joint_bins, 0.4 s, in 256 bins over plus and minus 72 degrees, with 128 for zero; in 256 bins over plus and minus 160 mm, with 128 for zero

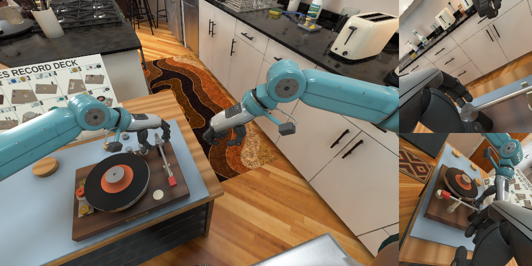R joints 68 63 -64 124 87 -61 -14, 407 -176 172, 0 0 -100, 35 94 0, 10, tips 18 29 106, 18 65 107, 6 43 75. L joints 76 26 -79 88 81 -49 -8, 517 -4 118, -3 -11 -99, -41 91 -9, 36, tips 15 -22 124, 24 -72 125, 6 -73 125. Torso joints 308. Base. Head -18 49. Camera 143 -24 561, 63 -20 -75, -30 -95 0

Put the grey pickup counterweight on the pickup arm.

128 128 128 128 128 128 128 26 128 128 128 128 128 128 128 128 128 133 129 131 131 130 123 131 103 127 129 128 128 128 128 128 127 128 128 128 128 128 128 128
